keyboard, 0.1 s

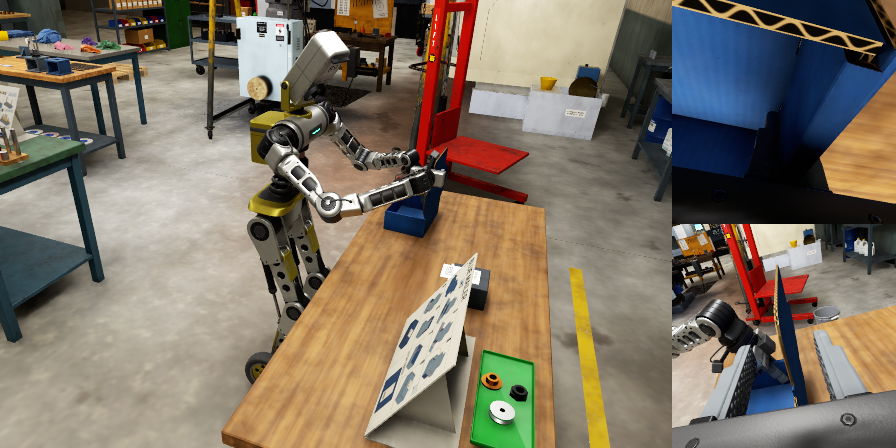R 369 621 1597, 40 14 91, 92 0 -40, 50. L 411 858 1820, 41 90 -18, 41 0 91, 9. Base. Camera 887, 2 47 88, 100 -4 0

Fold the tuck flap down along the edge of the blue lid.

R> d2 f1 w6 x40 L> x8
